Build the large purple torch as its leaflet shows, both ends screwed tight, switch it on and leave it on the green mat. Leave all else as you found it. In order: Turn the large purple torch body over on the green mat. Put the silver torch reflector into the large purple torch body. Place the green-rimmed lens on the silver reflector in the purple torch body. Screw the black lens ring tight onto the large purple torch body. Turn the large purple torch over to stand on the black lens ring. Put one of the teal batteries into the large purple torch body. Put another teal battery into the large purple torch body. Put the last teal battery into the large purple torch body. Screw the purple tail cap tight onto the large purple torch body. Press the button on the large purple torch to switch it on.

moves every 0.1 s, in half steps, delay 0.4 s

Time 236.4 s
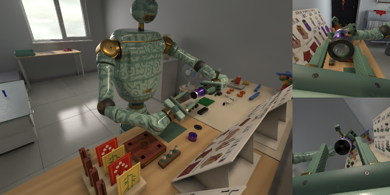C527 R562578398580462546560542431056e454597406 L578576410426502433434517574048e610570518

R505500508
hold
hold
R500498500500500500460
R500498500500500500460
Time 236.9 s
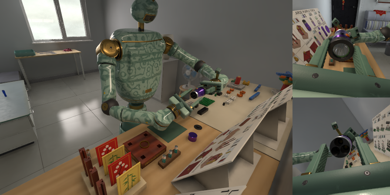C527 R568578404581462545558542430056e458598409 L578576410426502433434517574048e610570518

R500498500500500500460
R500500500500500500490
R500500500500500500490
R500498502500500500490
hold
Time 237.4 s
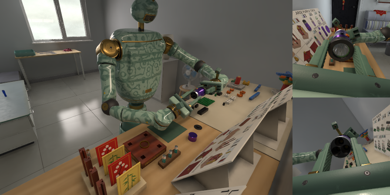C527 R568578404581462545558542430038e458598409 L578576410426502433434517573048e610570518

hold
R500500500
hold
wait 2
L498498502498500500518
hold
